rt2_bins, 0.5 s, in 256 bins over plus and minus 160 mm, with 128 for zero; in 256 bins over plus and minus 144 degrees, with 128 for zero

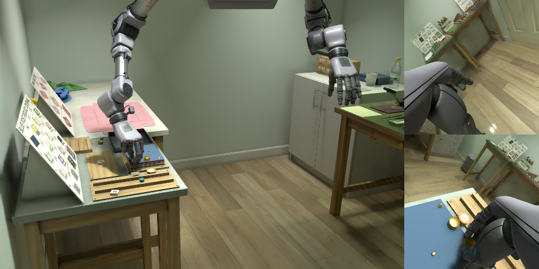R 174 -394 44, 0 2 -100, 77 64 1, 12, tips 14 32 125, 22 60 126, 5 59 126, -12 43 56, -28 40 51. L 217 314 266, 0 0 -100, -100 0 0, 96, tips 15 12 123, 26 -105 124, 5 -106 125, -16 -106 122, -40 -102 103. Base. Camera 1489 -252 595, -94 7 -33, 8 100 0

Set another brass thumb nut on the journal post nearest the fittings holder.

0 128 128 128 128 128 99 255 128 128 128 128 128 128 128 128 128 128 128 128 128 128 128 128 128 128 128 128 128 0 128 128 128 128 128 128 128 128 128 128 128 128 128 128 128 128 128 128
